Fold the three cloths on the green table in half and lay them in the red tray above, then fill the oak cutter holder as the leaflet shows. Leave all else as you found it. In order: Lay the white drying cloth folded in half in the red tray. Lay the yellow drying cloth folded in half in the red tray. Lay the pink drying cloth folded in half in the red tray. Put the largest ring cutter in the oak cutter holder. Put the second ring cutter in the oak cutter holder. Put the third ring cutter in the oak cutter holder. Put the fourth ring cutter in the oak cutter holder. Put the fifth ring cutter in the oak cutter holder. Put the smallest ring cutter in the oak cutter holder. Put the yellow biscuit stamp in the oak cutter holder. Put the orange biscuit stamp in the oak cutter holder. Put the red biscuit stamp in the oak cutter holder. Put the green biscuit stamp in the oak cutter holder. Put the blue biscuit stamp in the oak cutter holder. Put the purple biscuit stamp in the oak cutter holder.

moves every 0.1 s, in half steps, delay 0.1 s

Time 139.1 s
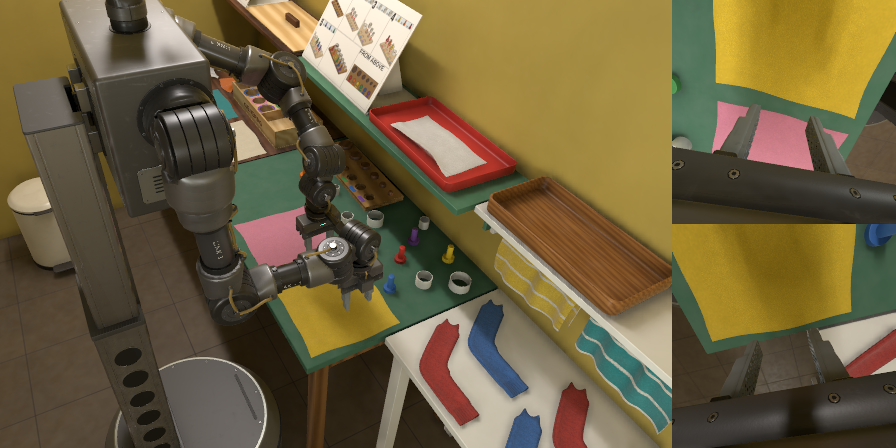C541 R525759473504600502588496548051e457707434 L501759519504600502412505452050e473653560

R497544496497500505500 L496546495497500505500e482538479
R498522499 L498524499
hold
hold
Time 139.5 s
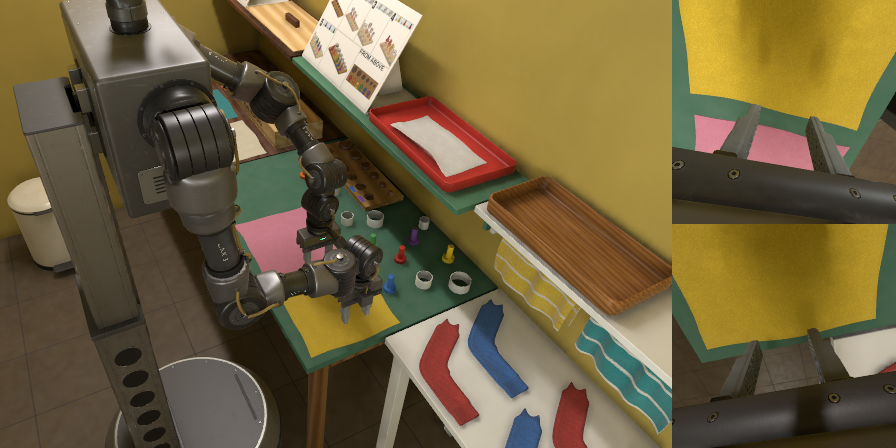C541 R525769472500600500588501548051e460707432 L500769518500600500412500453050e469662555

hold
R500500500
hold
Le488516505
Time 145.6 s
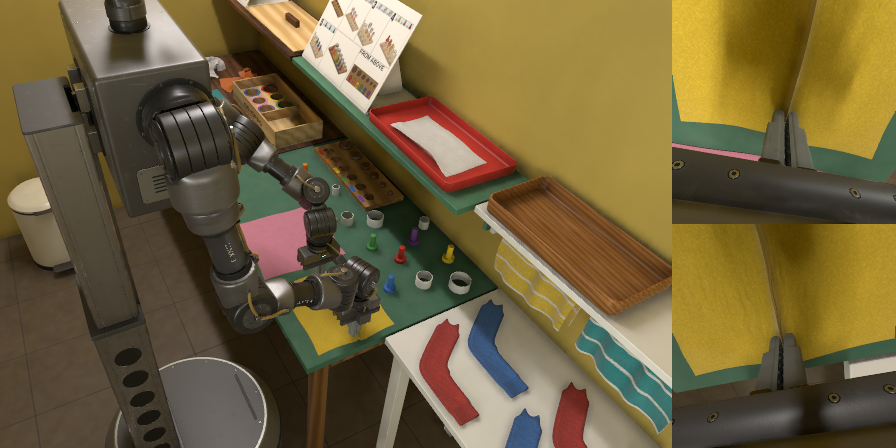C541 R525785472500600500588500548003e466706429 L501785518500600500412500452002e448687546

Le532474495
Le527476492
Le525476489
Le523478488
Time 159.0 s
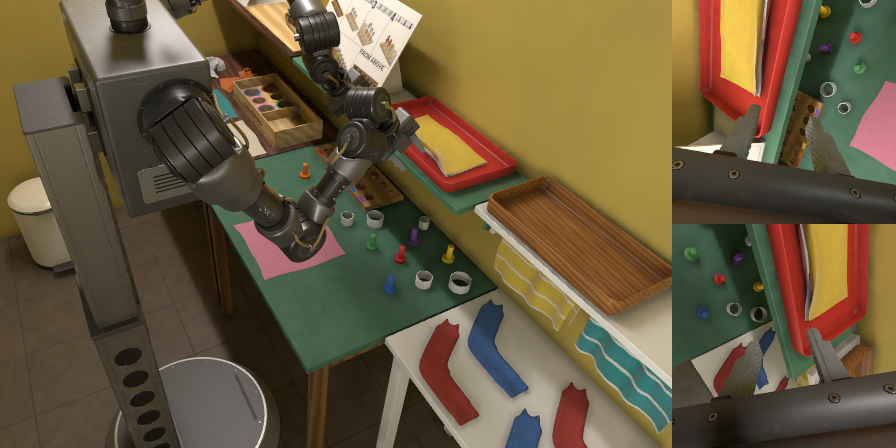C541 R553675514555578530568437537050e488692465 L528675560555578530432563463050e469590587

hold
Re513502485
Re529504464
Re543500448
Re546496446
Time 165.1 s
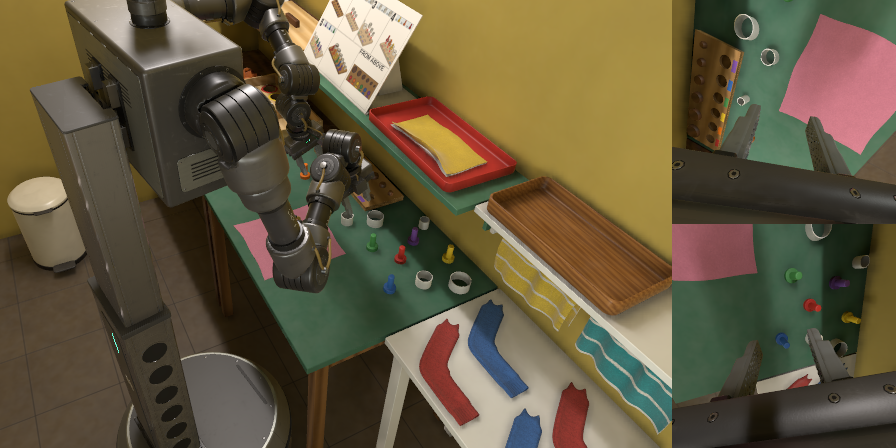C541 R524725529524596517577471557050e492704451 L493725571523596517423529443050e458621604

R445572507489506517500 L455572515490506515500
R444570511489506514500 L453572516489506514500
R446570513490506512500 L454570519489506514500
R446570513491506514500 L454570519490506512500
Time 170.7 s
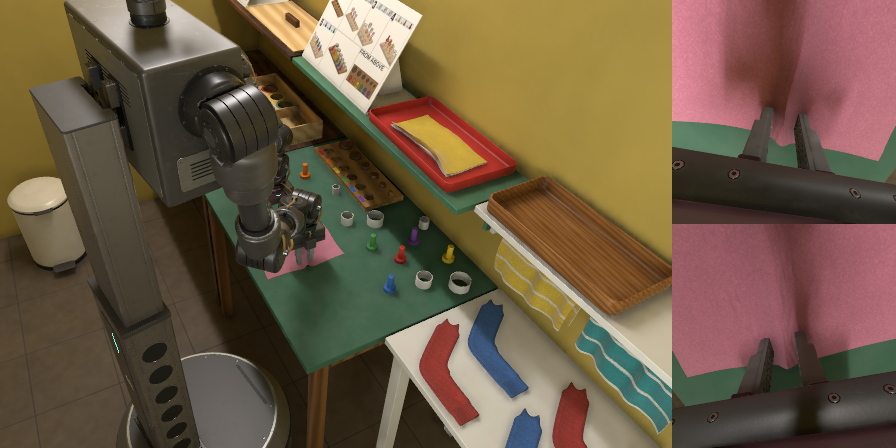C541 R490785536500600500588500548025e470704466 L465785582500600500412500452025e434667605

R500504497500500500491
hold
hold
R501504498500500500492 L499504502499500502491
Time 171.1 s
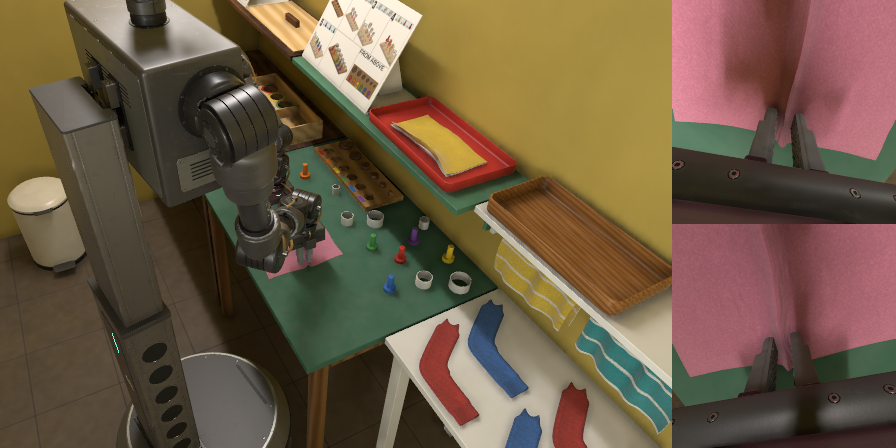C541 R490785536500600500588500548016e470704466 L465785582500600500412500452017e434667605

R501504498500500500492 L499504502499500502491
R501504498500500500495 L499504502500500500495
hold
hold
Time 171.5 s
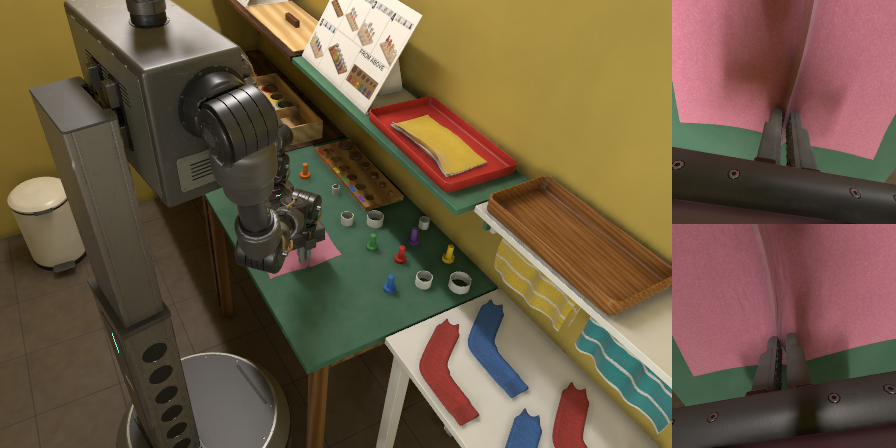C541 R490785536500600500588500548003e470704466 L465785582500600500412500452003e434667605

hold
hold
hold
R501486498 L499486502
R500466500 L499466502
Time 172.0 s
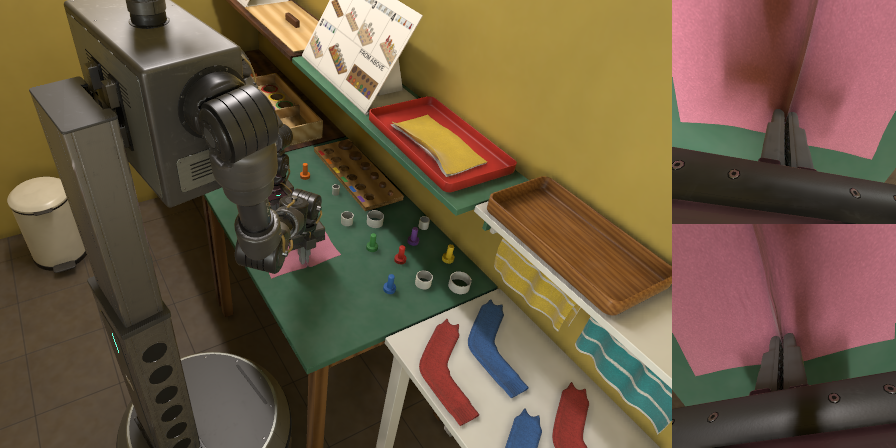C541 R490785536500600500588500548002e470704466 L465785582500600500412500452002e434667605

R500442500 L502442501
R501428498 L498426499
R504420498 L501418498
R505418497498500499500 L504418495500500500500
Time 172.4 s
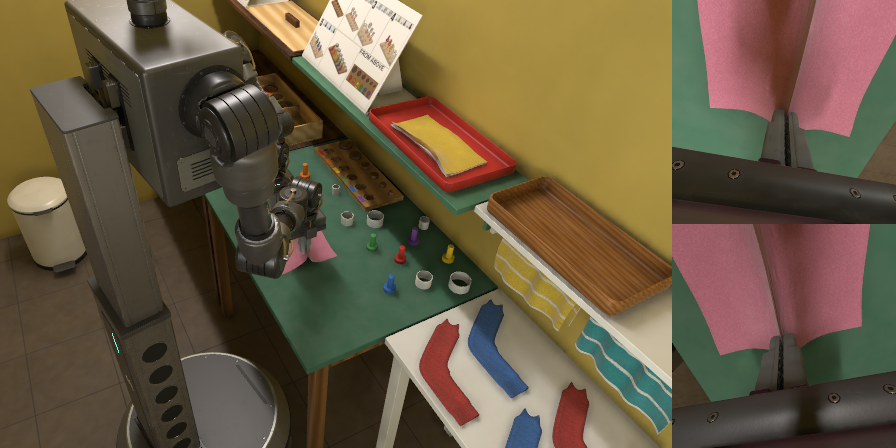C541 R490773536500600501588500548002e470705462 L465772582500600500412500452002e433660611

R512420492501498496500 L510420490501498498500
R519422487502498494500 L514422486502498494500e510452519
R524424483504498493500 L520424482504498493500
R529426480504496493500 L523426478504498493500
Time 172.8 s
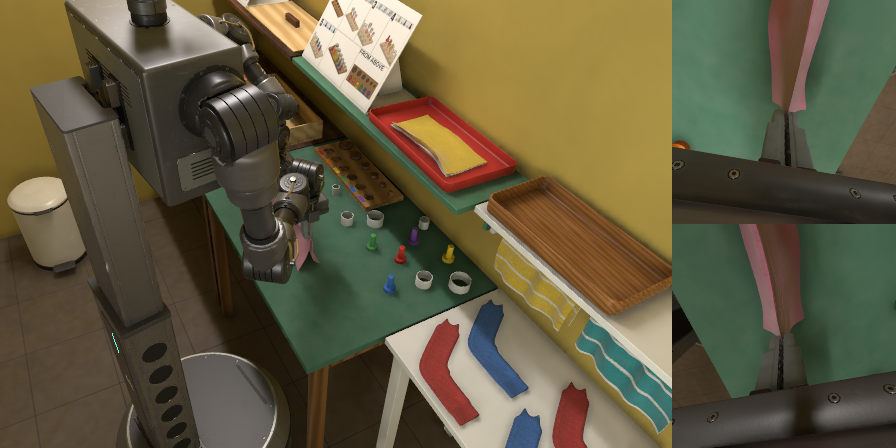C541 R493754534504600502587496549002e475706457 L468754580504600502413504451002e434648617

R539430478505496491500 L533432473506496492500
R549436475507496488500 L541438472509494489500
R556444473509494486500e545498467 L548444470509494486500
R560448471509494486500 L552446468510494485500
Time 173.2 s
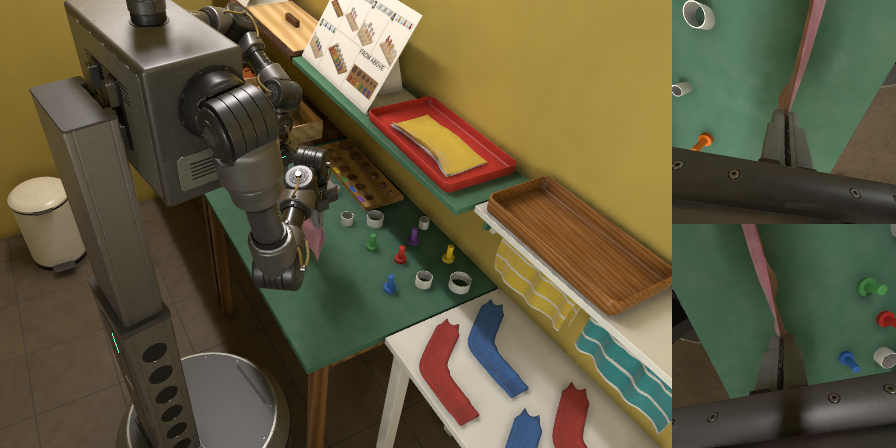C541 R502741529512599507585486551002e482706451 L475741574511599507415513449002e440642615

R561450473508494484500 L554448469510496485500
R561448475508496484500 L552448471510496485500e552468468
R560444477511496483500 L553446473511496483500
R558442480511496483500 L551442475511496483500
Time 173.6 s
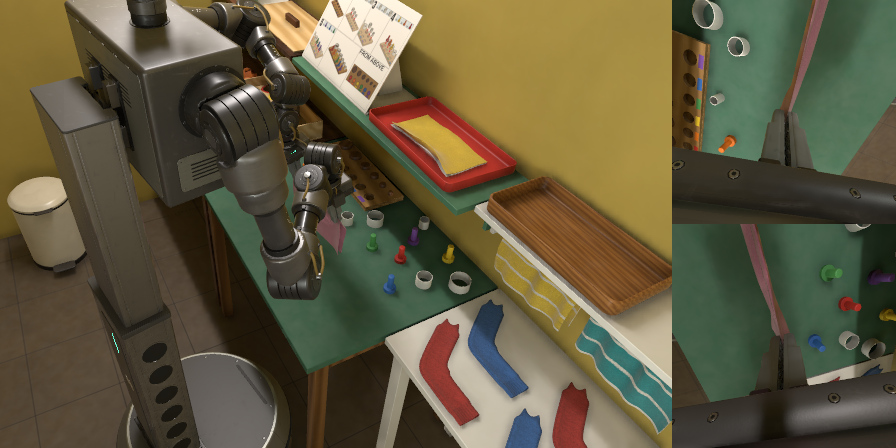C541 R513732524520597513582476553002e488705446 L485732569521597513418524447002e447638611

R556438482511498483500 L550438476511498483500e557444456
R554436482512498482500 L548434480514498483500e562430450
R551434485512498482500 L548434482514498483500e561420441
R551432485514500480500 L547432484514498483500e555418442
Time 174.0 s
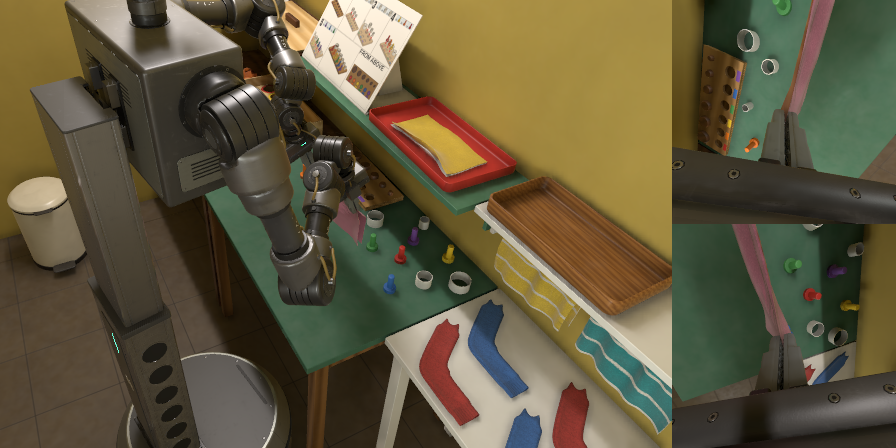C541 R524719521532592522577462552002e495703441 L495719564532592521423538449002e459627602

R550430486514500480500 L547430487514498480500e552414437
R546430488514500480500 L546430488514498480500e542424436
R546428491512498482500 L544428490514500480500e533426437
R545428493512498482500 L545428493514500483500e528424435
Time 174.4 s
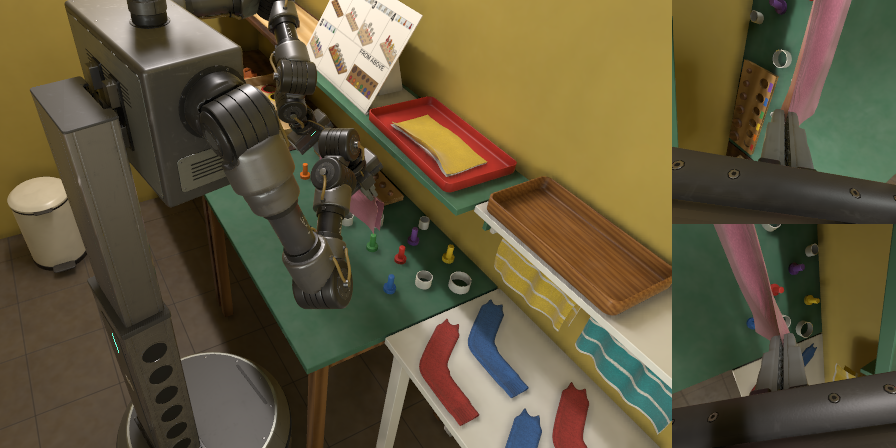C541 R534705518544585530570447548002e503700436 L504705561543585530430553452002e468610590

R545426495512500482500 L545426495512500482500e518424443
R544426497511502480500 L541426497512500482500
R540422499511502480500 L540422499512500482500e506440458
R534422502511500483500 L537422502511500483500e501430454
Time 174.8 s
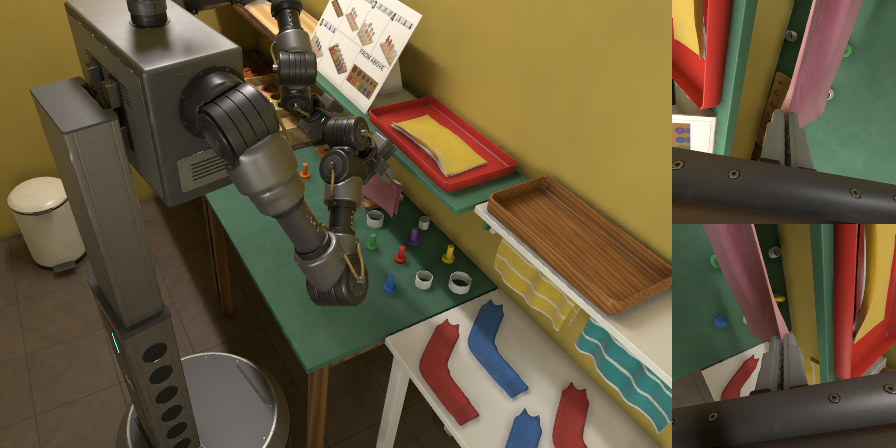C541 R543690517554576536563435543002e510697436 L513690560554576536437565457002e472596579

R533420504511500483500 L536420506511502483500e495428459
R532420503511502483500 L535420505511502483500e492442472
R532420503510504485500 L533420507510502485500e488450483
R532422505510504485500 L536422509510502485500e486454489
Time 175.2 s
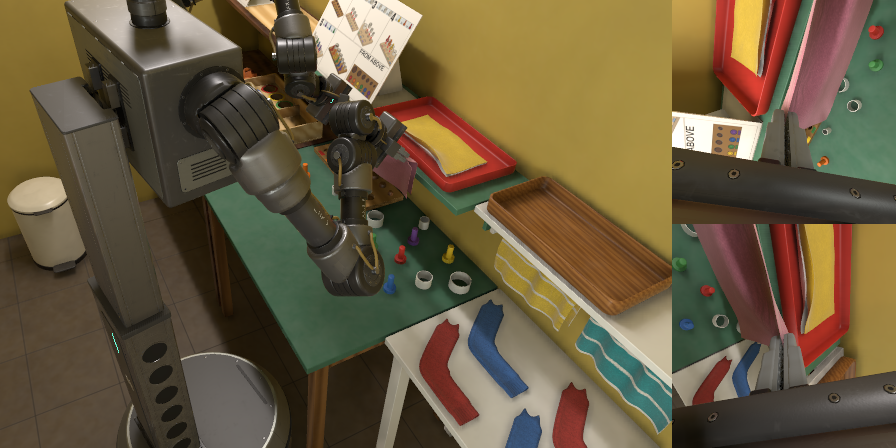C541 R550674517563566541555425537002e518693439 L521674560562566541445575463002e471583571

R534424509509504486500 L540424512510504485500e483456496
R538428510509504486500 L543428514510504488500e482462503
R544438513506504492500 L552438519508504491500e482472516
R551448516504504495500 L559448523504506495500
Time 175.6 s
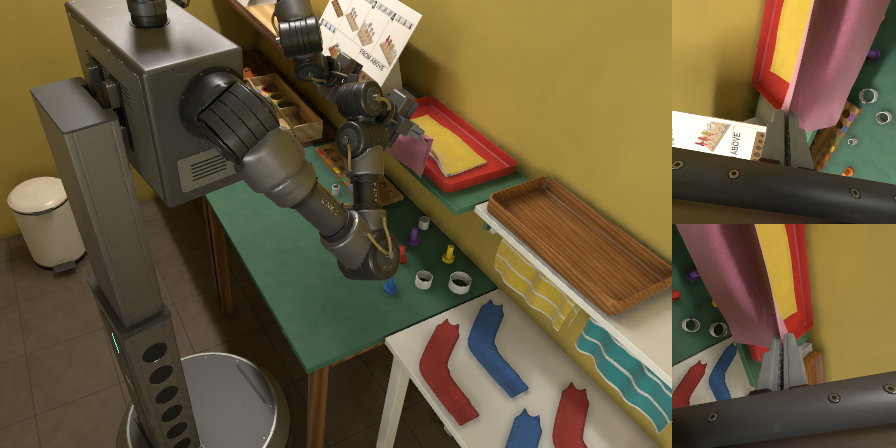C541 R557659519569558543549418531002e525687445 L529659563569558544451582469002e468574570

R556462523501506498500 L567462529501506498500e484504549
R561474529500506500500 L570474534499506502500e485512550
R563484533499506504500 L569484539496506505500e490514541
R563488533498506506500 L571488540496506505500e492514532
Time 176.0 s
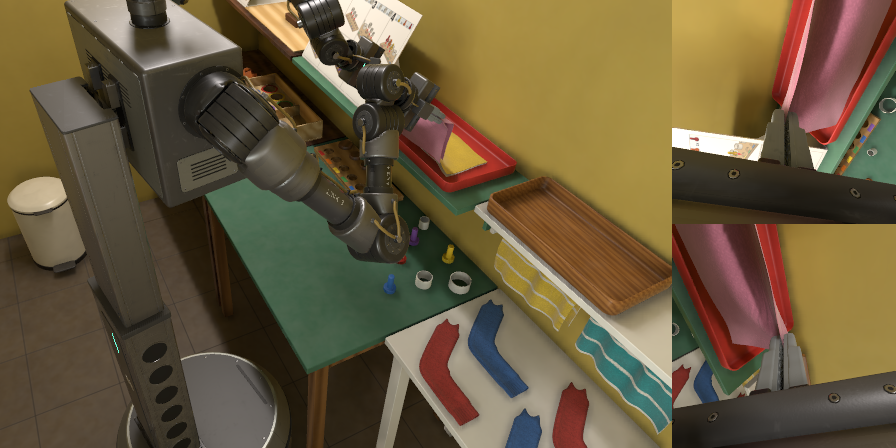C541 R568652523571558541550418529002e530682453 L542652568570558541450582471002e465574577

R563490533496504505500 L569492539496506505500e498518522
R563494533496502505500 L569496539496504505500e504522511
R566500536498502506500 L571502537495502506500e513528500
R566506536496502507500 L569510539496500507500e519534490
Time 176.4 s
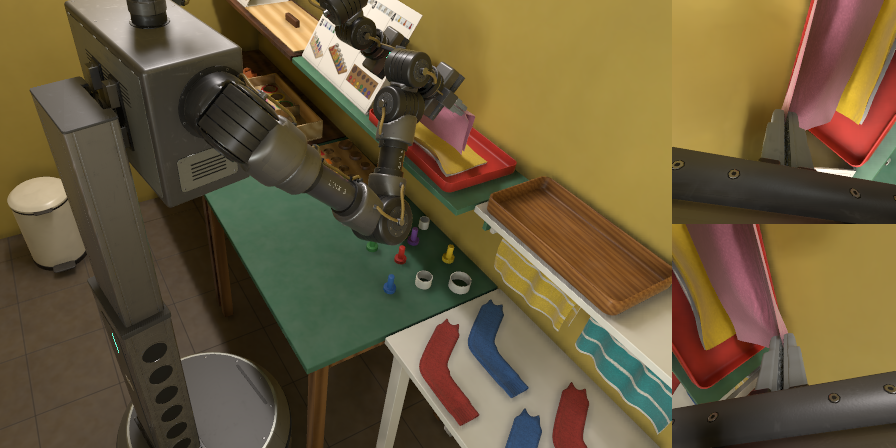C541 R582650530569562538554421530002e532678463 L557650576569562538446579471002e464577582

R568514537495500506500 L568518537496500507500e525542482
R566520536495500506500 L566522536496500507500
R562524535498500506500 L563526533495500506500e530562476
R556526530498500506500 L556526530495500506500e529570474
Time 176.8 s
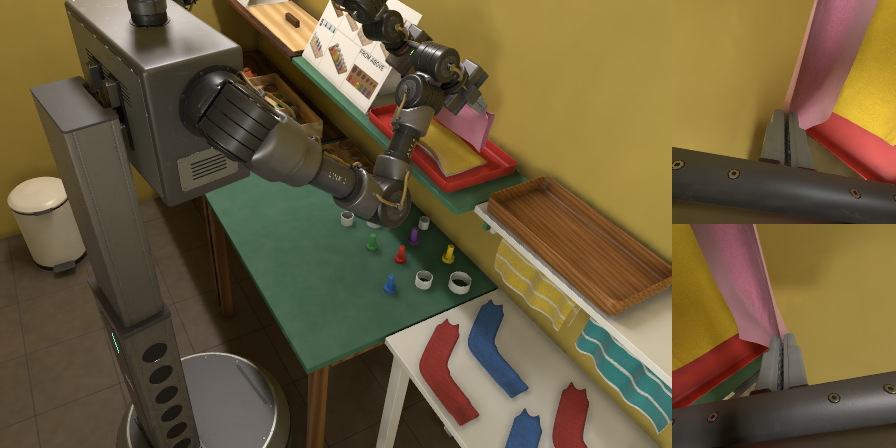C541 R595654538565567535559426532002e532674473 L571653584566566536442575468002e469585578

R542522524496500505500 L541526523496500505500e525564476
R530516517 L526520516499500504500e519546474
R515508507499502502500 L513512506
hold
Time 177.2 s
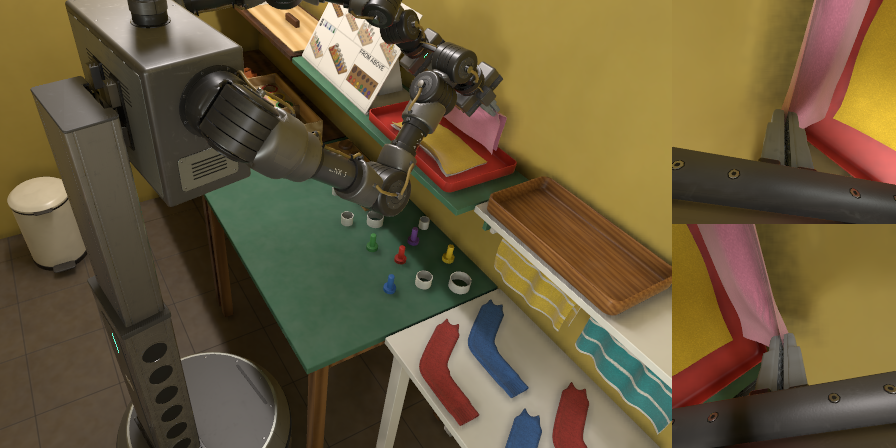C541 R604658542563569534561428534002e531671479 L579658588563569534439572467002e474597573

L498500499
hold
R499500502
hold
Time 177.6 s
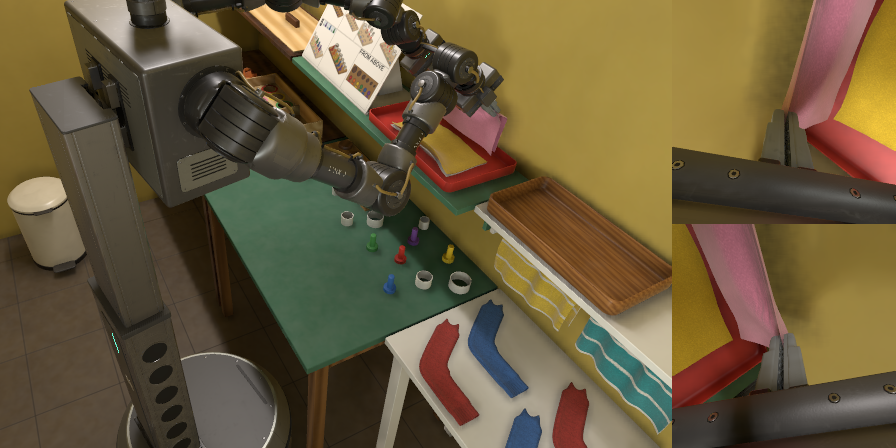C541 R604658542563570534561428533002e532671479 L579658588563569535439572467002e475598572

hold
R500500500 L500502500
R500500500
hold
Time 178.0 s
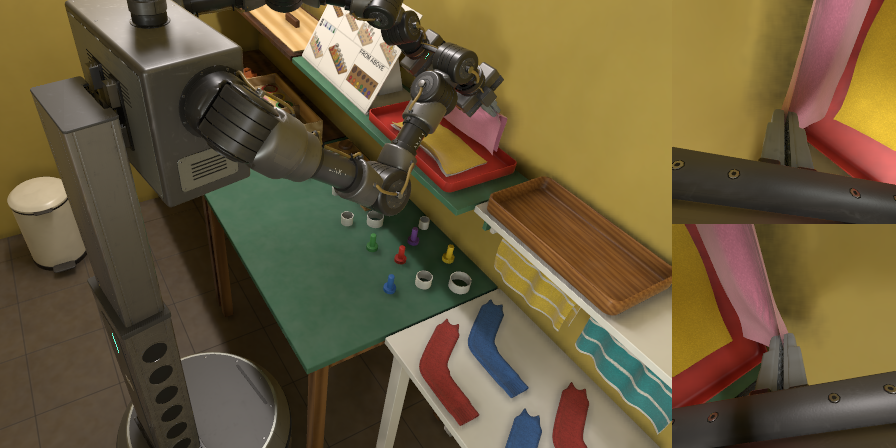C541 R604658542563570534561428533002e532671479 L579658588563569535439572467002e475598572

hold
hold
hold
hold
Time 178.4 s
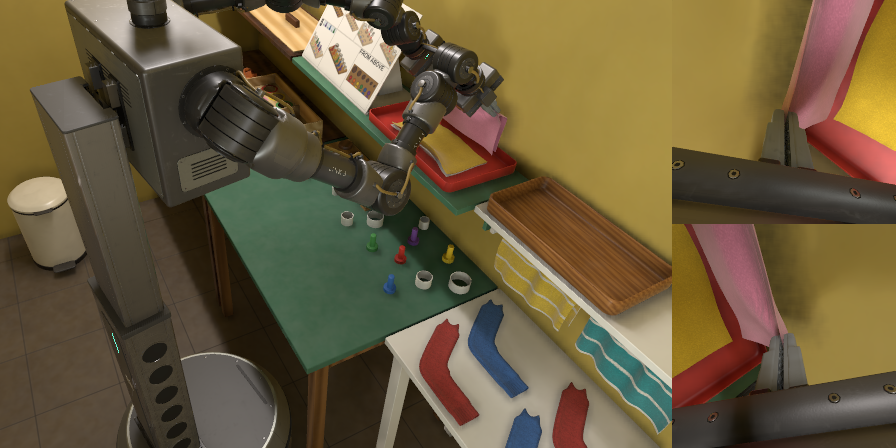C541 R604658543563570534561428533002e532671479 L579658588563569535439572467002e475598572

hold
hold
hold
hold
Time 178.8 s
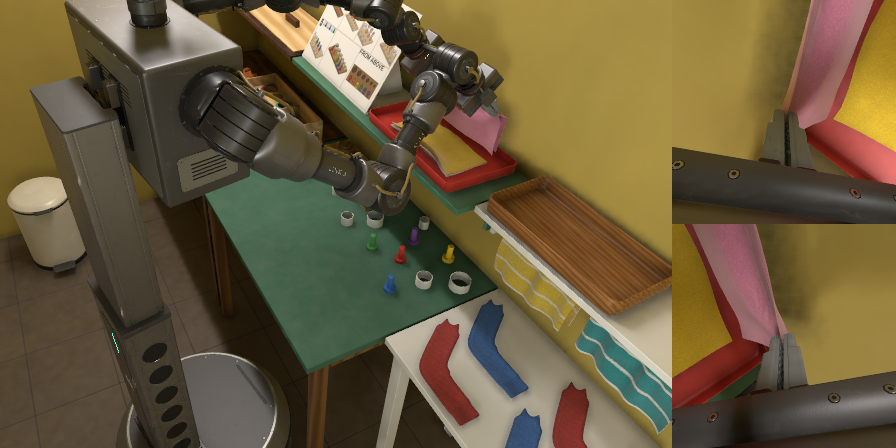C541 R604658542563570534561428533002e532671479 L579658588563569535439572467002e475598572

R500500500 L500500500499500502500
R502508501 L503506503
R506516502499500502500 L505516504499500502500
R502528501499500504500 L503528503497500503500
R496534499498500506500 L496534499496500505500
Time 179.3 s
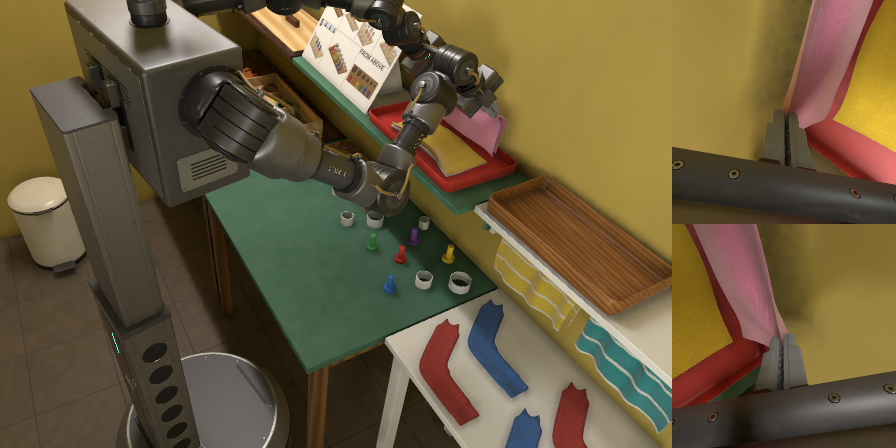C541 R604660543563570534561429533002e531671479 L579660589563570534438571466002e475600571

R485536493496500505500 L485534493498500506500
R477530487496500505500 L476530488498500506500
R471526484498500506500 L471528484498500506500
R470524483498500506500 L470524483496500505500
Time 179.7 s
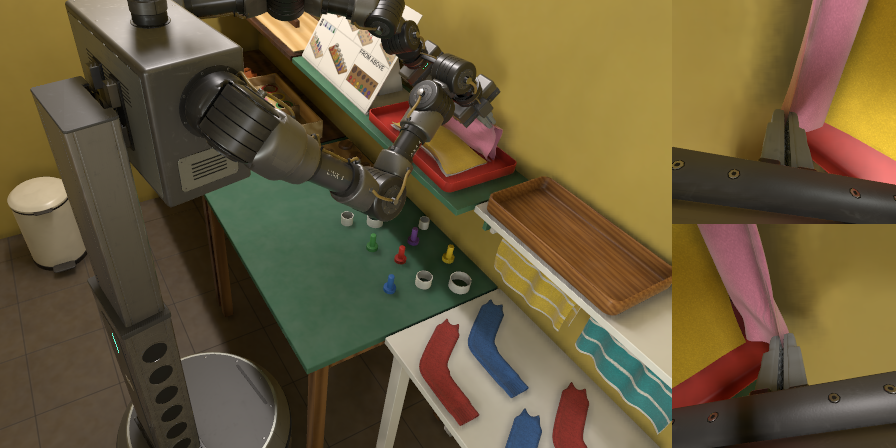C541 R602666542561573532564431535002e529674478 L577667587560573533436568465002e476602572

R470524483 L468524482
R470526483497500503500 L469524485497500503500
R470524483496500505500 L470524483498500506500
R470522483496500505500 L470524483498500506500
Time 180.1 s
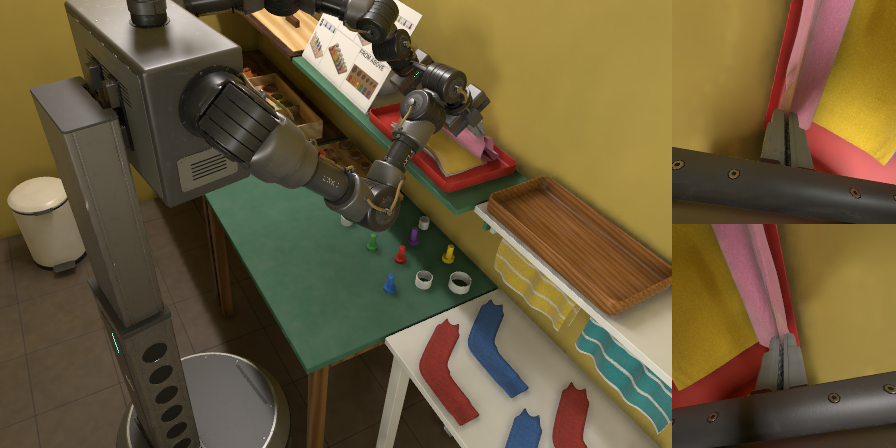C541 R596671538558575532566434536002e526679474 L571672584558575531434566464002e473602577

R471524482498500506500 L468522482498500506500
R470524483 L470524483
R470524483499500504500 L470524486497500503500e494498513
R471526484497500503500 L471528484497500503500
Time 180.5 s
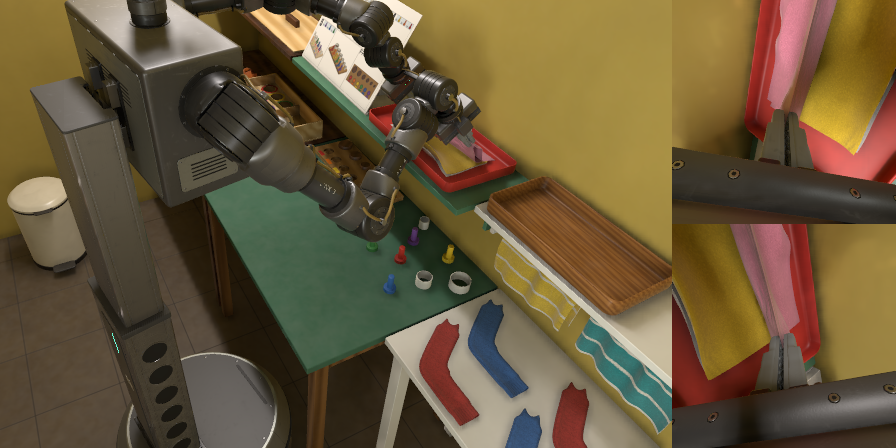C541 R589677534556577530568436537002e522684469 L564677580556577530432563463002e472602581

R473528486497500503500 L473526486
R473528486497500503500 L473528486499500504500
R476528485 L475526487
R477524487497500503500 L477526487497500503500
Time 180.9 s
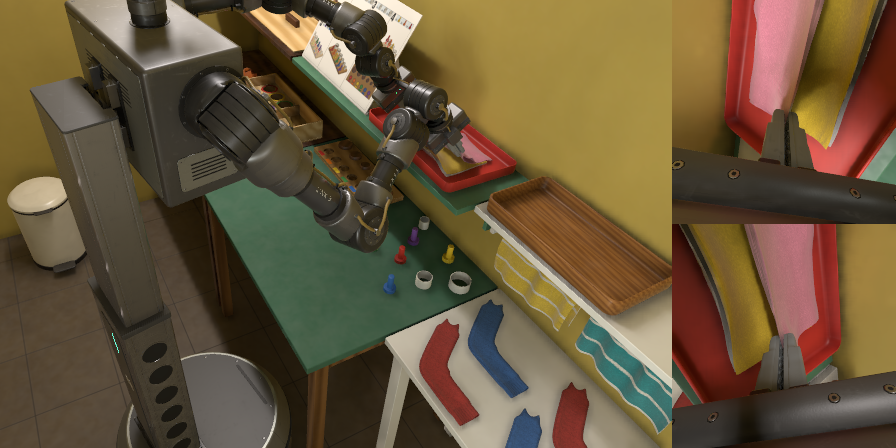C541 R584682532554579529569438538002e519688465 L559682577554579529431561462002e471604583

R482520490 L480520489497500503500
R488512493 L485514493
R494508495
R497502497
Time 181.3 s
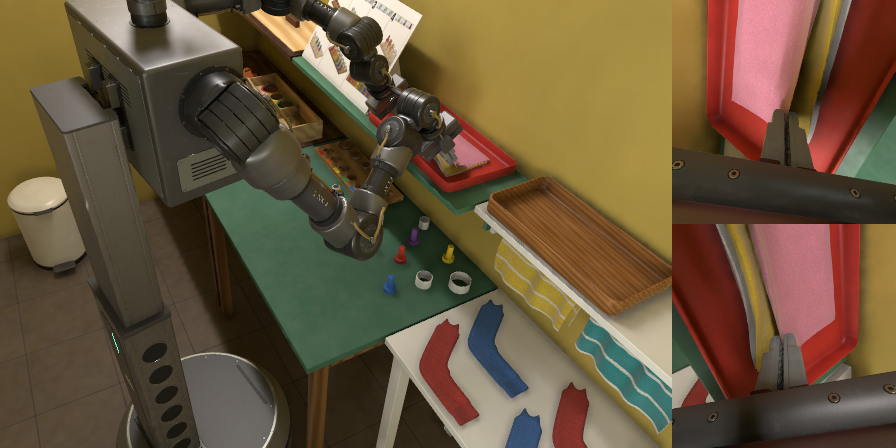C541 R581686530553580529570440538002e518690463 L556686576553580529430560462002e471605584

L500500500
hold
R500500500
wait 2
L498498499
R498500499
hold
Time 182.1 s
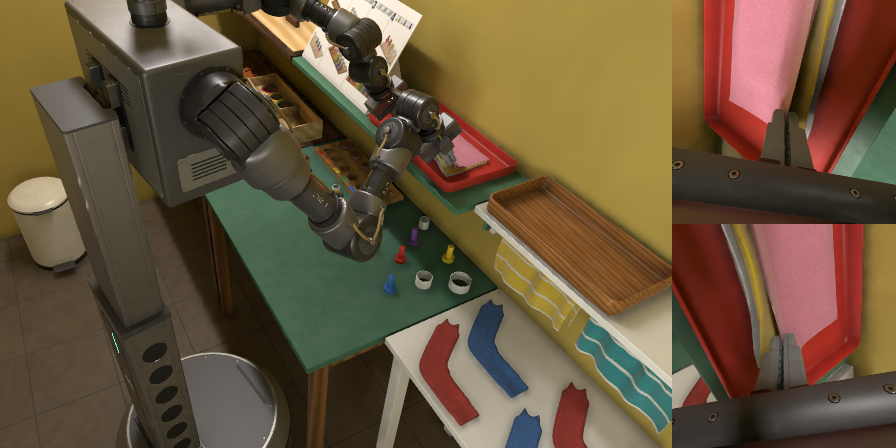C541 R580686530553580529570440538002e518690463 L555686575553580529430560462002e471605585

hold
hold
R500500500500500500515 L500500500500500500515
hold
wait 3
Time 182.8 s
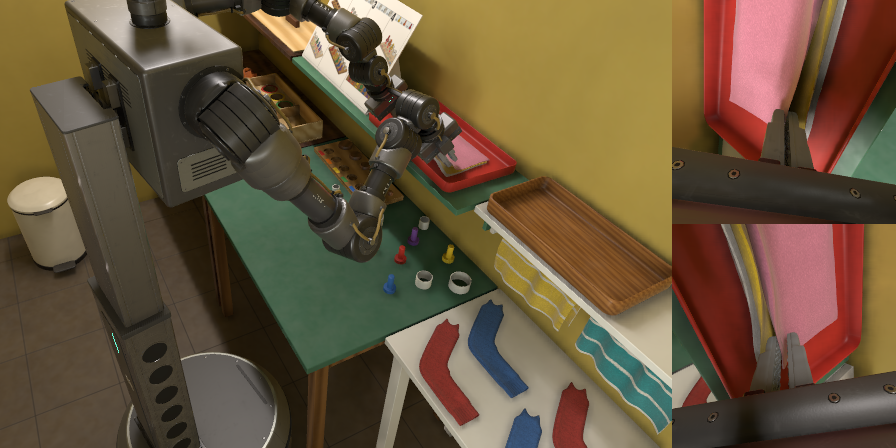C541 R580686529553580529570440538017e518690463 L555686575553580529430560462002e471605585

hold
R500498500
hold
R497494497 L497492497
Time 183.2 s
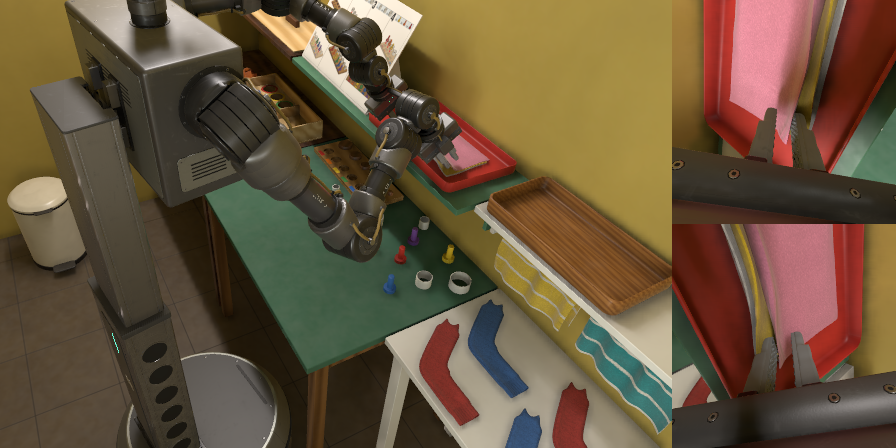C541 R580686529553580529570440538017e518690463 L555686575553580529430560462017e471605584

R491484495 L493482496
R484472492 L484472492
R476462488 L475464487
R468460482501500498500 L467460483501500498500
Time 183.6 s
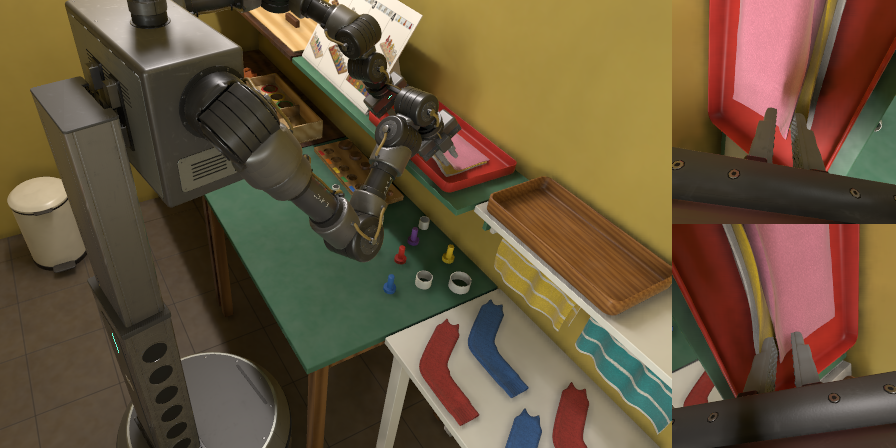C541 R578682528553580529570440538017e519689462 L553682574553580529430560462017e469601586

R464462481504500495500e513496475 L466462482504500493500
R461472478505500491505e511500465 L462470480505500491505
R461480478505500491500e504506460 L461478476505500491500
R462490477505498491515e496512463 L456490472506498492515
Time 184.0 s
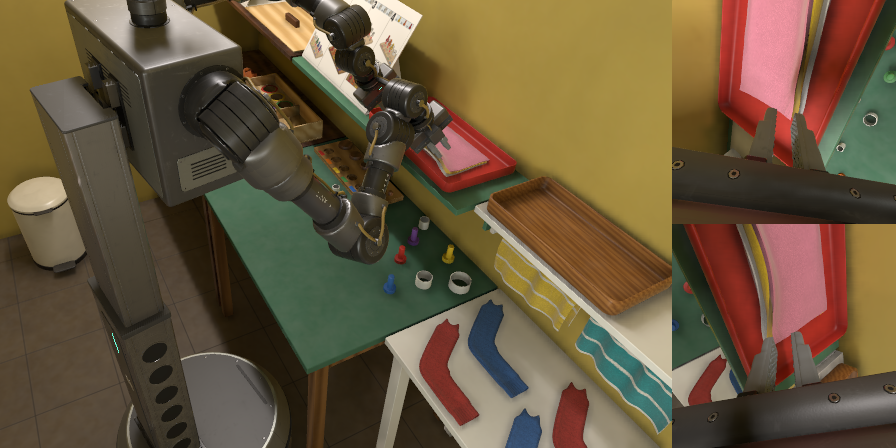C541 R572676525556577530568436537017e521689458 L547676571556577530432564463017e467597588

R464494478504494493500e491514467 L453496472505494494500e503486487
R466500482504492495523e484516472 L453500475504492495511e508488481
R471500484503490497500 L458500476503490497500e512486473
R476502488501490498506 L464502478503490497507e512478466
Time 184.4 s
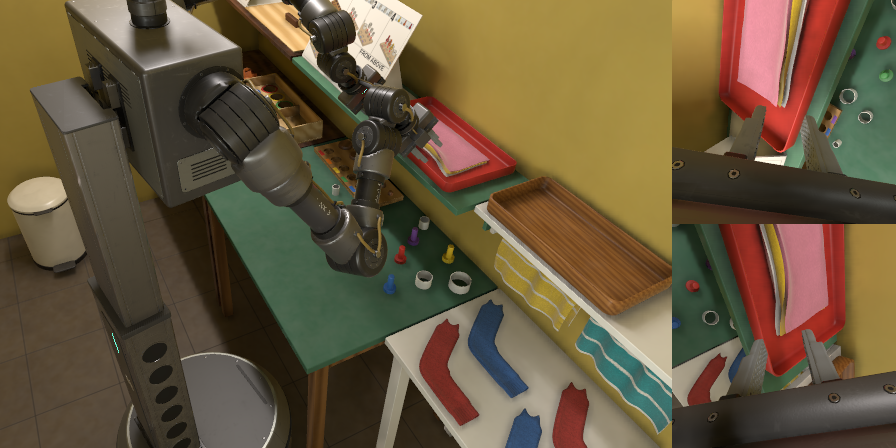C541 R564675520559573535563431537044e518692450 L537674565559573535437568463043e468593585

R482502490501492498500 L471502484501492498500e511478468
R489502494 L482502490e507484475
hold
hold
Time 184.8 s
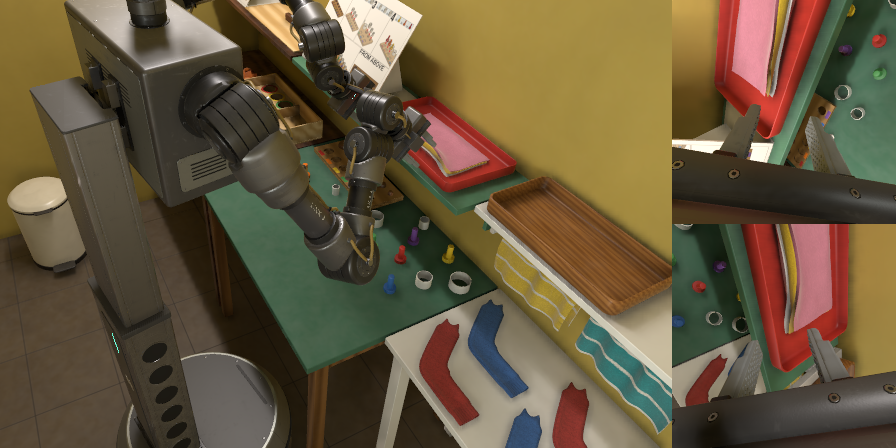C541 R561675519558572538560430540050e516694449 L532675562558572538440569460050e470590581

L500500503
hold
hold
B500500494
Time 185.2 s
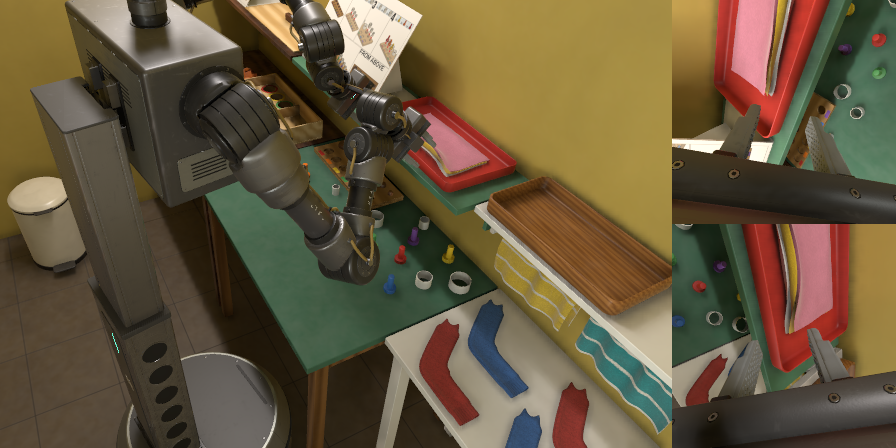C541 R561675519558572538560431540050e516694449 L532675563558572538440569460050e470590581

B501500484
B502500472
R502500497 L502500497 B502500461
B502500451
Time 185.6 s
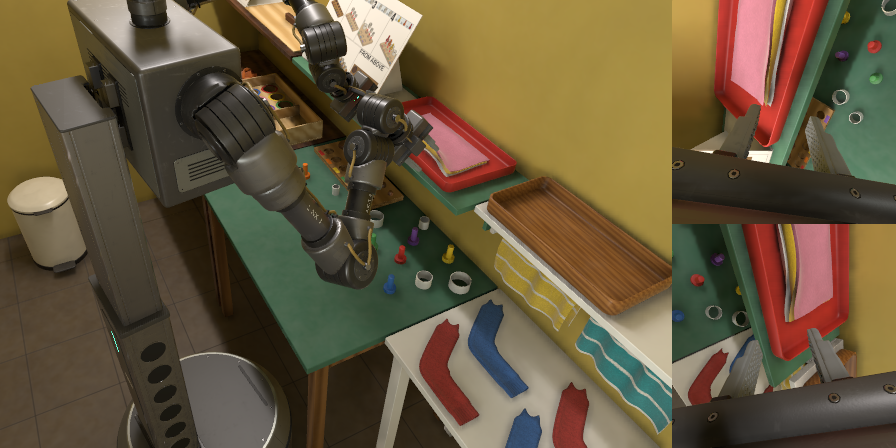C541 R562675513560572535562431537050e515694445 L535675558560572535438569463050e474590578

R501500496 B503500443
L500498496 B504500435
R499500497 B504500429
B504500426
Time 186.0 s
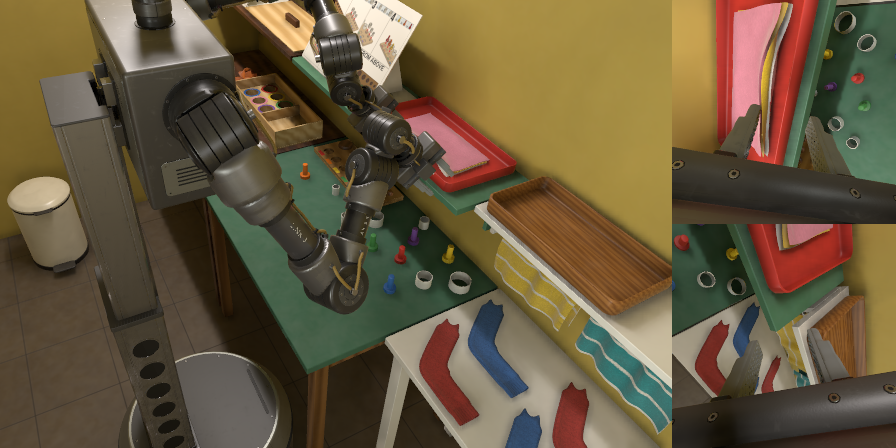C541 R567675487565572525567431526050e508694428 L548675536565572525433569474050e491590567

R499500497 B504500424
R498498499 L498500499 B504500422
B504500422
R498498500 B504500425
